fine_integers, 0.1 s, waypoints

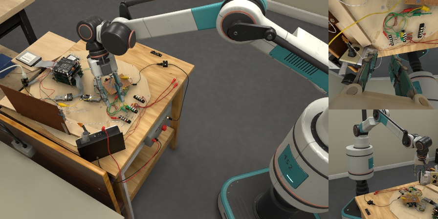R 690 -381 147, -9 44 -90, -98 -21 0, 42. Camera 696 293 947, -17 -57 -80, -96 27 2
68971,-38112,14653,-21845,17596,5080,4225

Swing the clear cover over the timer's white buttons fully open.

72807,-37688,11507,-21245,18087,5136,4227
